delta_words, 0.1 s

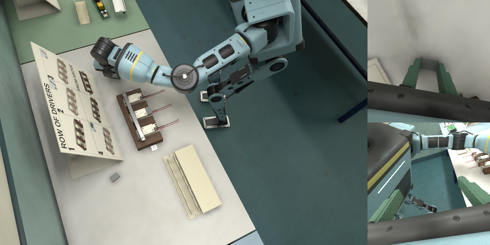R 22 657 1025, 50 35 -79, -86 10 -50, 110. L -215 989 683, 2 98 18, 99 0 -14, 32. Base. Camera 1005, 8 90 43, 100 -9 0

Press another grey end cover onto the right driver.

L right 0 tipaway 0 close 32 B500500500
